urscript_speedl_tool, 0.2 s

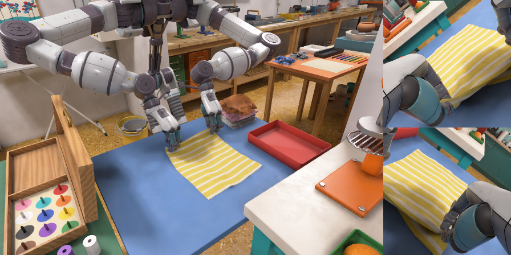R -104 545 774, 2 100 -2, 61 -3 -80, 0, tips 21 54 151, 29 70 154, 6 67 152. L 62 542 884, 2 100 -2, -43 3 90, 0, tips 22 -53 151, 25 -71 154, 6 -64 152. Base. Camera 585, -2 51 86, 100 5 0

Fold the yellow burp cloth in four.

speedl(in_tool([0.000, 0.004, -0.009, 0.09, 0.00, 0.00]), a=5) # right
rq_move(255) # right
set_thumb([0.000, 0.000, 0.000]) # right
set_index([0.000, 0.000, 0.000]) # right
set_middle([0.000, 0.000, 0.000]) # right
speedl(in_tool([-0.001, -0.004, -0.009, -0.07, 0.01, 0.00]), a=5) # left
rq_move(255) # left
set_thumb([0.000, 0.000, 0.000]) # left
set_index([0.000, 0.000, 0.000]) # left
set_middle([0.000, 0.000, 0.000]) # left
set_base([0.000, 0.000, 0.00])
